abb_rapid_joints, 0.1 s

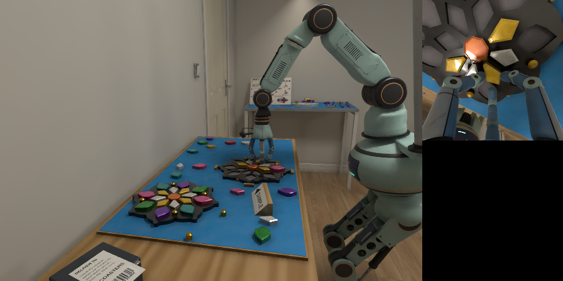R joints -11 30 111 4 30 92, 426 108 42, -1 6 -100, 10 -99 -6, 29, tips 0 -22 147, 21 13 147, -18 10 146. Torso joints 260. Base. Camera 359 1228 433, 24 -94 -26, -97 -24 -3
MoveAbsJ [-11.5,30.1,111.5,3.8,30.1,92.4], vmax, fine, tool0;
g_MoveTo 29.0;
Set_thumb [0.0,-22.3,146.6];
Set_index [20.6,12.6,146.5];
Set_middle [-18.3,10.3,145.8];
Set_torso [260.0];
Set_base [0.0,0.0,0.0];

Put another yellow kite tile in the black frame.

MoveAbsJ [-11.5,30.6,111.5,3.9,29.6,92.3], vmax, fine, tool0;
g_MoveTo 26.2;
Set_thumb [0.0,-20.8,146.0];
Set_index [18.7,10.7,146.6];
Set_middle [-18.4,10.4,145.7];
Set_base [0.1,0.0,0.0];
